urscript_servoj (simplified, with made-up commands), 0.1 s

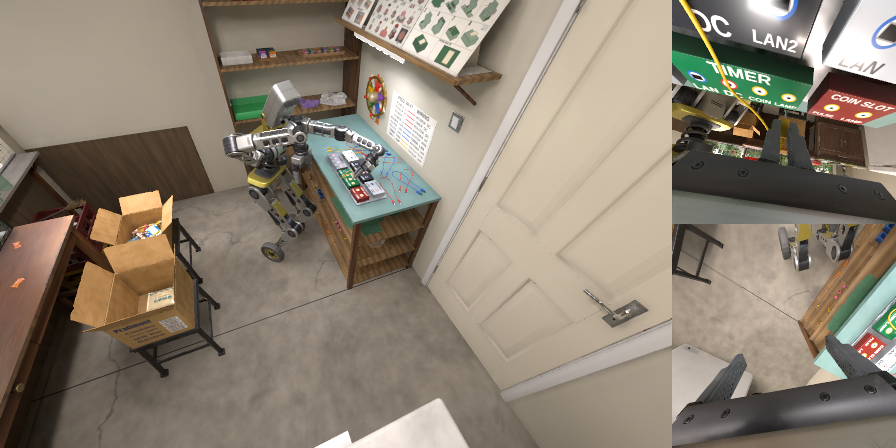R joints -16 134 38 99 -45 96 -147, 371 -283 1109, 0 0 -100, 0 100 0, 110. L joints 87 12 -86 32 -53 107 71, 520 86 898, -49 -50 -71, 71 -70 0, 10. Torso joints 314. Base. Camera 919 -1181 1882, -26 63 -73, 92 40 2
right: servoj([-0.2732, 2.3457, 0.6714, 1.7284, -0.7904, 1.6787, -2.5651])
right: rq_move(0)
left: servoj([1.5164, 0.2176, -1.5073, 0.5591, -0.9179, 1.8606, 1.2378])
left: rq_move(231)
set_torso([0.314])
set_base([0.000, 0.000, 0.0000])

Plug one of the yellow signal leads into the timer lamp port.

left: servoj([1.4914, 0.2018, -1.5065, 0.5205, -0.9166, 1.8617, 1.2085])
left: rq_move(255)
set_base([0.000, 0.000, -0.0001])
